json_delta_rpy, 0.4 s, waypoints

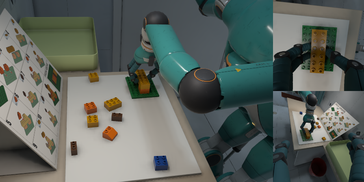R 291 -393 302, 56 73 -38, 81 -40 42, 126, tips 0 -75 146, 12 74 147, -12 74 147. L 422 -137 53, 1 -30 -95, -100 4 -2, 29, tips 0 23 145, 12 -23 147, -12 -24 146. Base. Camera 695 657 586, -25 -78 -58, -96 26 6

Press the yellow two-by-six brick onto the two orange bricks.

{"right": {"position": {"x": -0.3, "y": 0.2, "z": 0.3}}, "left": {"position": {"x": -0.4, "y": 0.2, "z": 2.1}, "rotation": {"roll": 0.0, "pitch": 0.1, "yaw": 0.0}, "grip": 0.31, "thumb": {"thumb_x": 0.0, "thumb_y": 5.6, "thumb_z": 0.0}, "index": {"index_x": 0.0, "index_y": -5.8, "index_z": 0.0}, "middle": {"middle_x": 0.0, "middle_y": -4.6, "middle_z": 0.0}}, "base": {"forward": 0.0, "left": 0.1, "turn_left": 0.0}}
